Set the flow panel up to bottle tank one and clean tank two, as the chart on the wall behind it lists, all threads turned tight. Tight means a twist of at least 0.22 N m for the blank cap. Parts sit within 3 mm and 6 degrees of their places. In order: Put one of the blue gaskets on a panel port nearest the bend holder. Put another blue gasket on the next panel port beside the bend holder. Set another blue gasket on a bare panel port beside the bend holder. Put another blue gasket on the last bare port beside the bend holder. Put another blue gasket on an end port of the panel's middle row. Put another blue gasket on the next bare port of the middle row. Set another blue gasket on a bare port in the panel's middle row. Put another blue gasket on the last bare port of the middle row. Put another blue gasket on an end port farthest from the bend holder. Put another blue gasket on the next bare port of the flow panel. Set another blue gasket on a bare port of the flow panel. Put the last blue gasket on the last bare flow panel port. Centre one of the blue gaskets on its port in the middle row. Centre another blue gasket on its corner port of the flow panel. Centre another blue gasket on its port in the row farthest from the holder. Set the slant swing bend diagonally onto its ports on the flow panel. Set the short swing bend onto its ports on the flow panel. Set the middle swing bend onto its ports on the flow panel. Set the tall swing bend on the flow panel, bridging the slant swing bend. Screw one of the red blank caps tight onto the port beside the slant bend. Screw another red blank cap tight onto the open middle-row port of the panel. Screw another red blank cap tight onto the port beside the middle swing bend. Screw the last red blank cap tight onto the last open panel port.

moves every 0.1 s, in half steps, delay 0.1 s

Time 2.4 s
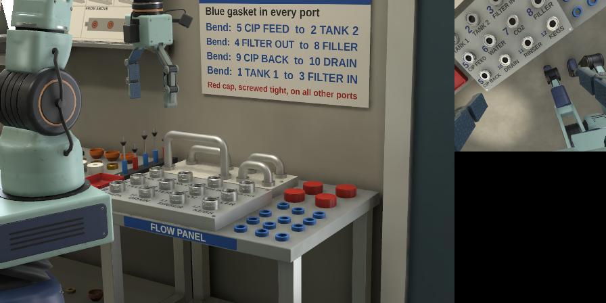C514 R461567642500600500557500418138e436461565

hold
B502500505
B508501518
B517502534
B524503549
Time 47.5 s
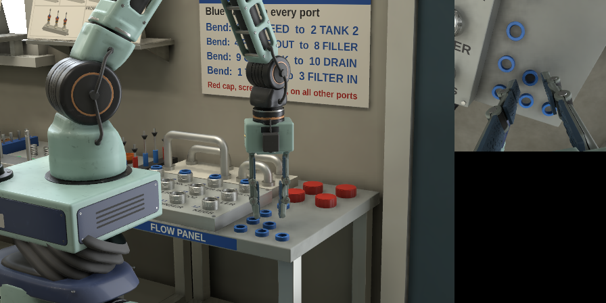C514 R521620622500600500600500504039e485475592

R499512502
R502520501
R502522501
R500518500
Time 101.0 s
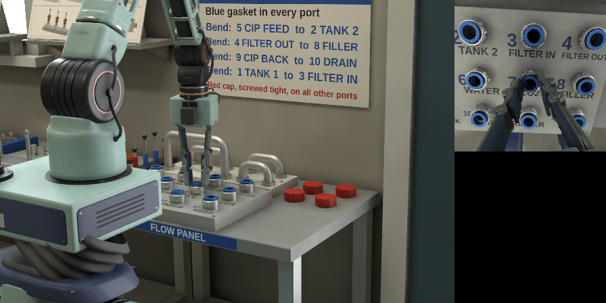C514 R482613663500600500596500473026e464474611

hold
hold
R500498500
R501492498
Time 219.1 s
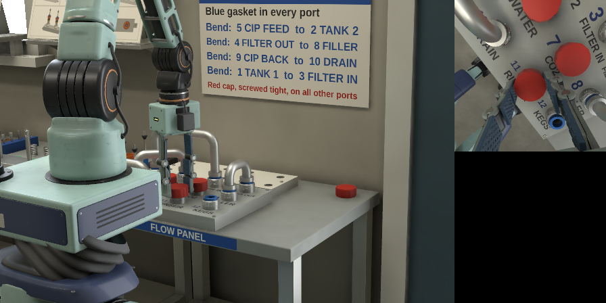C514 R472614648500600500584500554045e449468608

R501500498498604499500
R502500499498604499500
R501500498498604499500e467506516
R501500498498604499500
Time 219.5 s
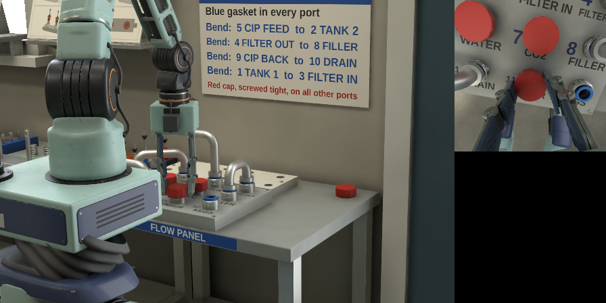C514 R472614648500600500597500477045e444469610

R501500498498604499500
R501502498498606499500
R501502498498606499500
R501502498498604499500e460514516
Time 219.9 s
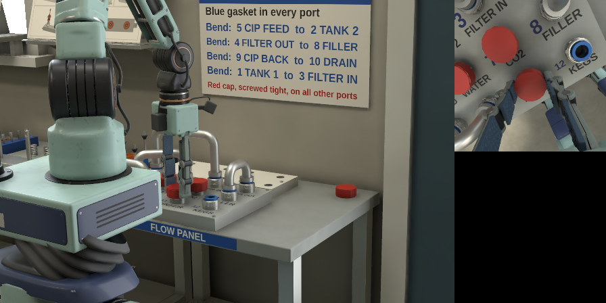C514 R472614648500600501551501414045e438470613

R501502498498604499500
R501502498498604499500
R500502500498604499500
R500502500498604499500
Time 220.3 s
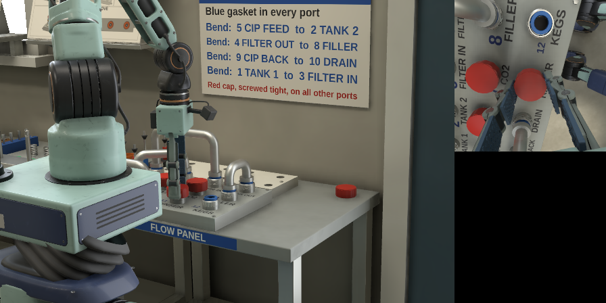C514 R472614648500600501474501403045e430473616

R500502500496604499500
R500502500496606499500e452528525
R500502500498604499500
R500502500498604499500
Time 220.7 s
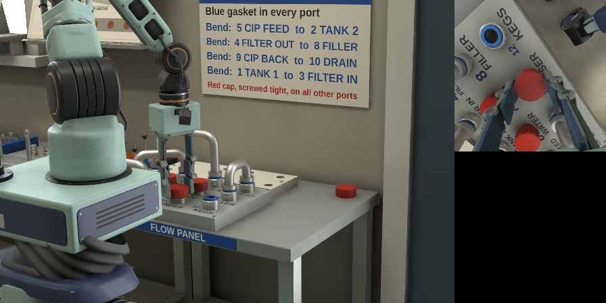C514 R472614648500600501413501451045e421477620

R500502500498606499500e454534525
R500502500498606499500
R500502500498604499500
R500502500498596499500
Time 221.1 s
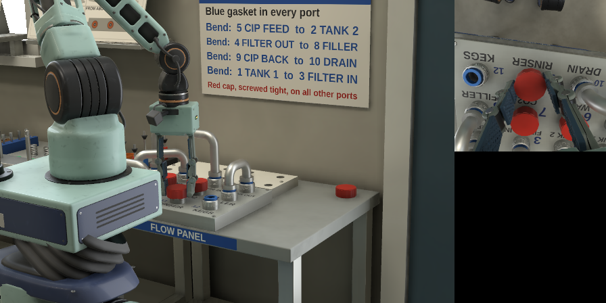C514 R472614648500600500404500529045e412483624

R500500500500560500500
R500500500500522500500
hold
hold
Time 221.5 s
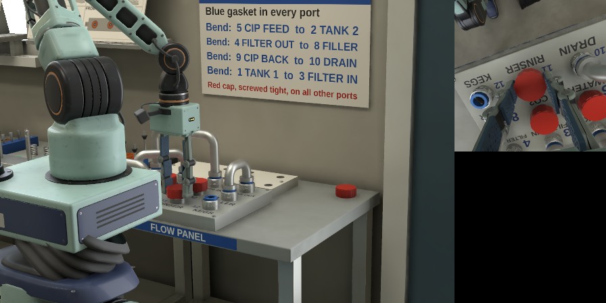C514 R472614648500600500421500561045e408487626

R500500500500498500510
hold
hold
hold
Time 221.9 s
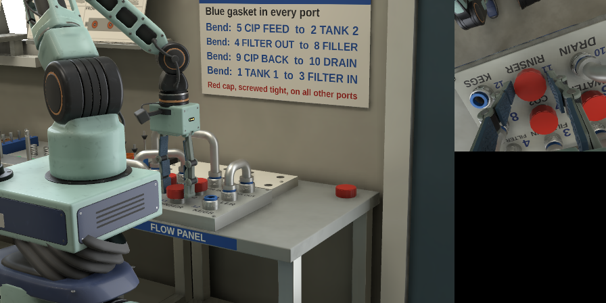C514 R472614648500600500421500561055e408487626

R500500500500494500500
R500500500500458500500e511492497
R500500500499418502500
R500500500499398502500
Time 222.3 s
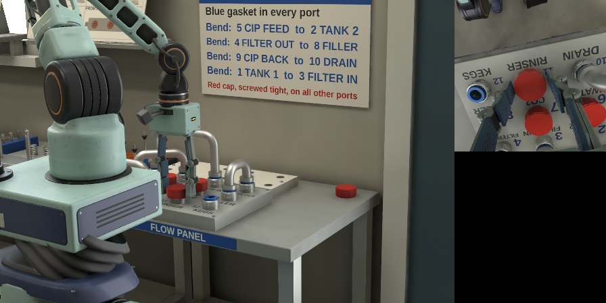C514 R471614648500600500409500542055e409487626

R500500500500396500500
R500500500500396500500
R500500500500400500500e536476483
R502500501502398501500
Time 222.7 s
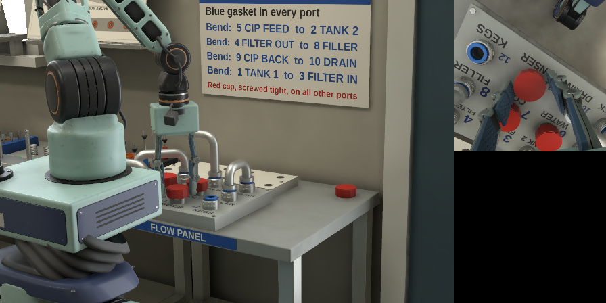C514 R472614648500600500406500465055e417480622

R501500498501398502500
R501498498499396502500e535482484
R500498500500398500500
R499500502500398500500
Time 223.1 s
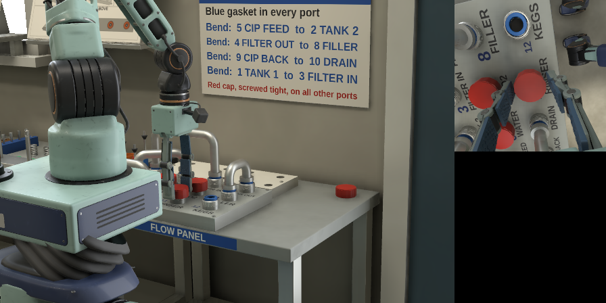C514 R472614648500600500467500406055e427474618

R502500501500396500500
R500500500499398502500
R501500498499398502500
R500500500502398501500
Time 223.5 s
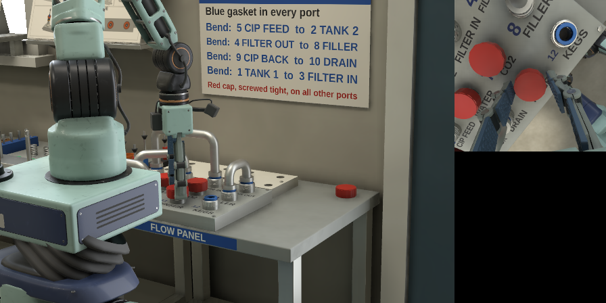C514 R472614648500600500544500410055e436471614

R500498500502398501500e526492488
R501498498499398502500
R500500500499398502500
R500500500500398500500
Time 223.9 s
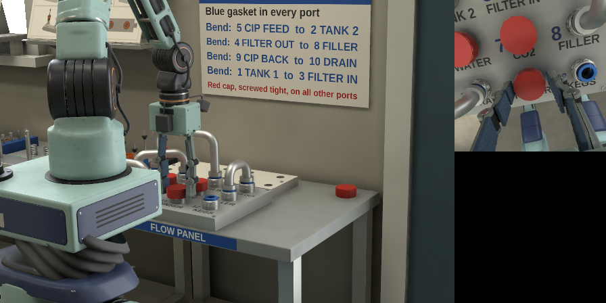C514 R472614648500600500595500467055e442470612

R500500500500398500500
R500500500500398500500
R499500502502398501500
R500500500499398502500
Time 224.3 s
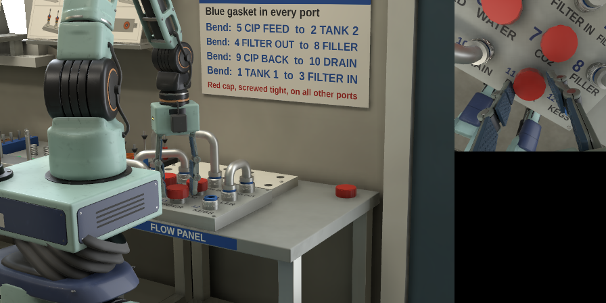C514 R472614648500600500590500544055e448469609

R500500500499398502500
R500500500500398500500e519500491
R498500499502398501500
R498500499500398500500
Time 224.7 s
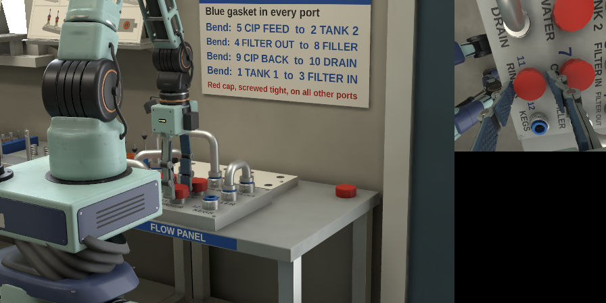C514 R472614648500600500542500591055e452468607

R500500500500396500500
R499500502499398502500
R500502500499398502500
R500502500502400501500e519500492
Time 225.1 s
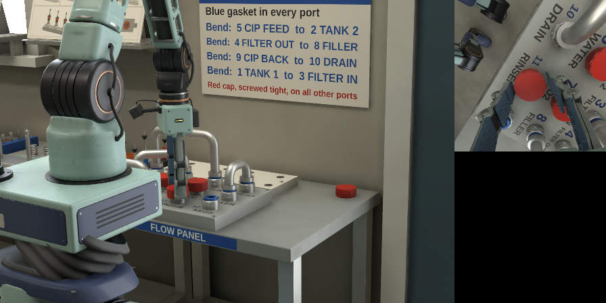C514 R472614648500600499456500590055e459469605

R500500500502404501500
R500498500500428500500
R500500500500456500500
R500500500500480500500
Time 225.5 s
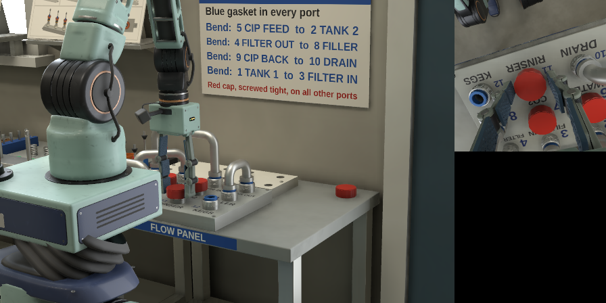C514 R472614648500600500417500555055e462469603

R500500500
hold
R500500500500500500484
hold
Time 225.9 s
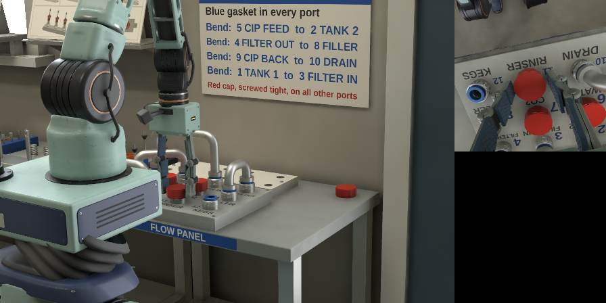C514 R472614648500600500414500551055e463469603

hold
hold
R500500500500508500500
R500500500500546500500
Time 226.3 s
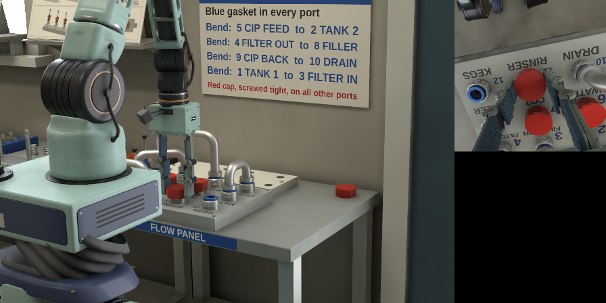C514 R472614648500600500414500551046e463469603

R500500500500586500500
R500500500500602500500
R500500500500604500500
R500500500500606500500
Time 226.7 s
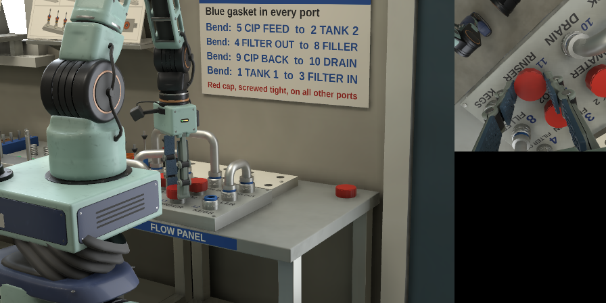C514 R472614648500600500470500595046e458469605

R500500500500606500500e468500512
R500500500498604499500
R500500500499606498500
R500500500499606498500
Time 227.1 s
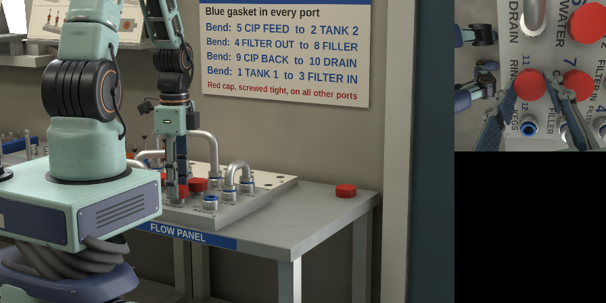C514 R472614648500600500539500592046e453469607

R500500500500604500500
R501500498500604500500
R502500499500604500500
R502500499498604499500
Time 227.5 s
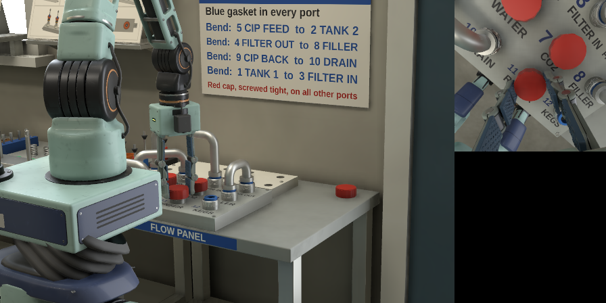C514 R472614648500600500596500527046e447469610

R502500499498606499500
R501500498498606499500e467506516
R501500498500606500500
R501500498498604499500
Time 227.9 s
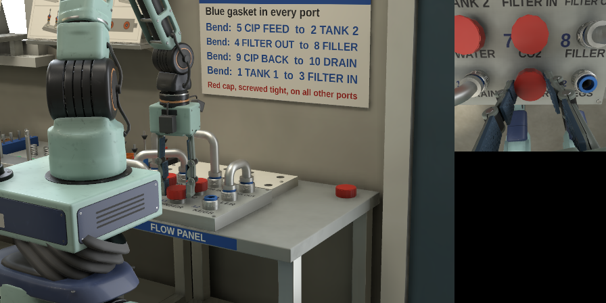C514 R472614648500600500591500458046e442470612

R501500498498604499500
R501502498499604498500
R501502498499604498500e459514516
R501502498499606498500
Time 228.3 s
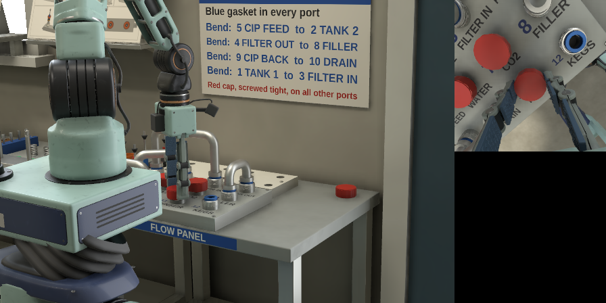C514 R472614648499600501534501406046e436471615

R501502498498606499500
R500502500498604499500
R500502500496604499500
R500502500496602499500e452524525
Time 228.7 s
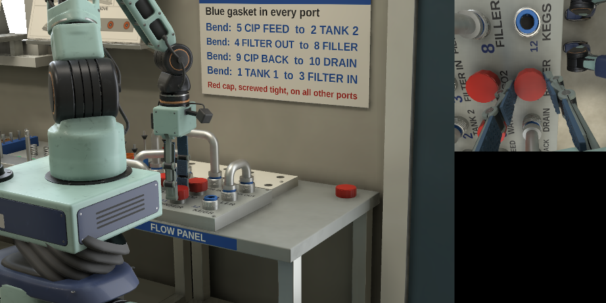C514 R472615648500600501447501415046e426475619

R500502500498604499500
R500502500498606499500
R500502500498606499500
R500502500498604499500e455532521
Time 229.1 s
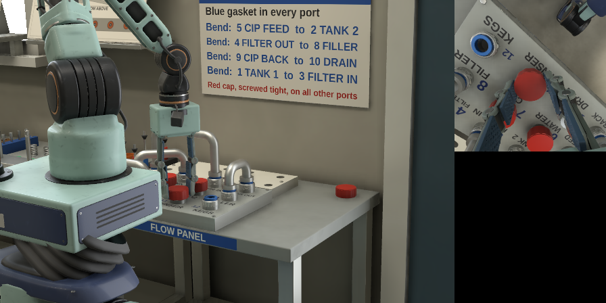C514 R472615648500600500402500479046e417481623

R500502500498606499500
R500502500498604499500
R500502500500598500500
R499502502501562498500
